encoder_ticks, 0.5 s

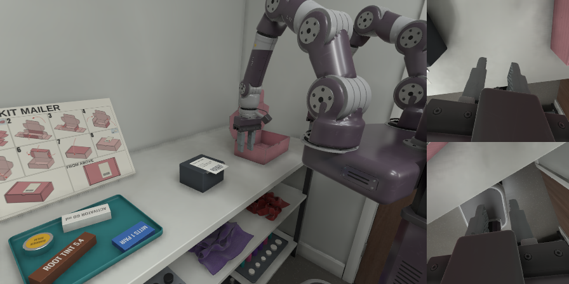R joints 0 16 39 101 0 23 -1, 398 -190 101, 0 0 -100, 1 -100 0, 34. L joints 0 26 22 112 1 20 -1, 396 191 103, 0 0 -100, 1 -100 0, 34. Torso joints 702. Base. Camera -292 692 423, 83 -44 -34, -45 -89 4
2051,2234,2496,3192,2049,2315,2039,34,2052,2341,2298,3322,2056,2280,2041,34,702,0,0,2048

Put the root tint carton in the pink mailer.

2053,2233,2496,3193,2051,2314,2035,34,2049,2340,2298,3323,2054,2279,2046,34,702,1,75,1933
